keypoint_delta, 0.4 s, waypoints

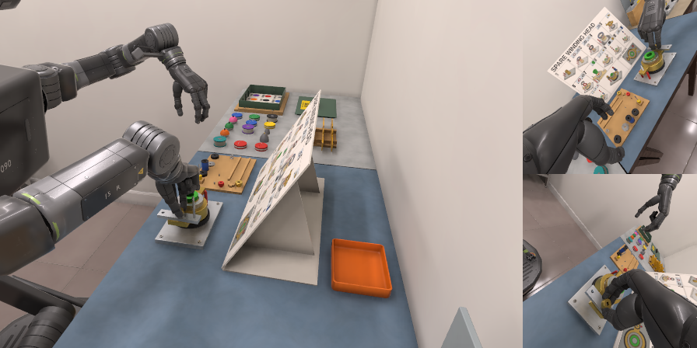R -161 451 626, 14 99 0, -4 0 100, 10, tips 12 34 124, 24 59 125, 7 58 125, -10 43 56, -22 41 51. L -192 371 976, 0 100 0, -82 0 57, 61, tips 15 -9 124, 24 -85 126, 6 -85 125, -10 -40 66, -21 -40 59. Base. Camera 533, 2 50 87, 100 -3 0

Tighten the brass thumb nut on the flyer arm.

R500499502499501507503501487t512526489i497488495m498488495r500500500l501500500 L500500501501499499499499497t500500500i500500500m500500500r500500499l499500499 B500500500
